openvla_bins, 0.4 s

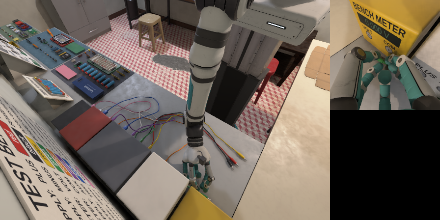R 126 283 575, 7 100 -6, -59 9 80, 28, tips 0 -29 147, 12 -4 147, 9 13 146, 12 -17 93, -11 -4 147. Base. Camera 669, -3 -60 -80

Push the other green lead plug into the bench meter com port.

126 141 135 128 126 125 44 128 128 128 125 129 127 128 128 128 128 128 128 128 128 128 128 128 128
